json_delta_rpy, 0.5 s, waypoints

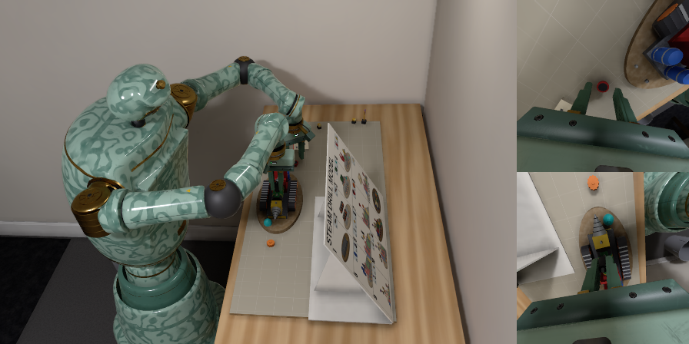R 439 119 117, -1 -1 -100, -98 -17 1, 12. L 431 342 46, -1 -1 -100, -76 -65 1, 39. Base. Camera 835 -980 1152, -29 71 -64, 95 30 -10

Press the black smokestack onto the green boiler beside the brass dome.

{"right": {"position": {"x": 0.9, "y": 0.0, "z": -5.7}, "rotation": {"roll": 0.3, "pitch": -0.2, "yaw": 0.0}, "grip": 0.00}, "left": {"position": {"x": 0.1, "y": -0.2, "z": -0.1}}, "base": {"forward": -0.1, "left": 0.0, "turn_left": 0.0}}
